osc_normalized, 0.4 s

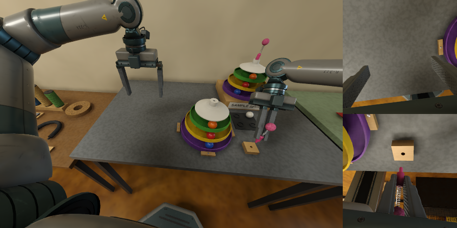R 480 -249 947, -64 3 -76, -5 -100 0, 14. L 506 240 1051, 0 0 -100, 16 -99 0, 128. Camera 135 22 1324, 69 19 -69, 26 -97 0

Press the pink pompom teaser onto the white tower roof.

[0.000, 0.000, 0.000, 0.000, 0.000, 0.000, 0.88, 0.000, 0.009, 0.001, 0.000, 0.000, 0.000, -1.00]
